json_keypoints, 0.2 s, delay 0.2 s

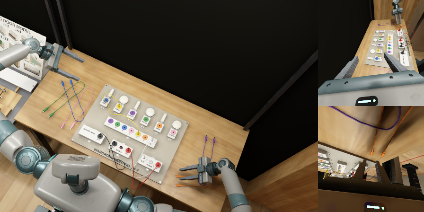R 395 -354 62, -29 64 -71, -91 -41 0, 36. L 590 354 278, 25 -77 -59, -95 -31 0, 99. Base. Camera -93 -246 1751, 42 9 -90, 42 -90 11
{"right": {"points": [429.3, -430.7, 146.8, 420.2, -342.1, 61.6, 368.9, -365.1, 61.7]}, "left": {"points": [560.4, 446.3, 348.3, 533.7, 335.8, 277.4, 647.2, 372.2, 277.9]}, "base": [0.0, 0.0, 0.000]}

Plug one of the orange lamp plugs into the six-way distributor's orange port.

{"right": {"points": [429.2, -430.1, 136.9, 415.4, -343.3, 52.2, 374.2, -361.8, 51.9]}, "left": {"points": [560.5, 446.3, 348.2, 533.8, 335.7, 277.4, 647.2, 372.2, 277.9]}}
